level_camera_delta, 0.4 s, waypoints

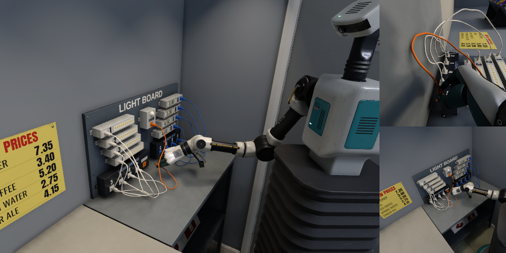R -107 647 1063, -70 63 34, -52 -13 -84, 0, tips 14 36 125, 16 57 126, 7 45 63, -10 43 56, -22 42 51. Base. Camera 701, 2 38 93, 100 -6 0

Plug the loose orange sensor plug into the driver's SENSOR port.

R460511507499498500499t505528488i506472487m500500500r500500500l501498501 B500500500
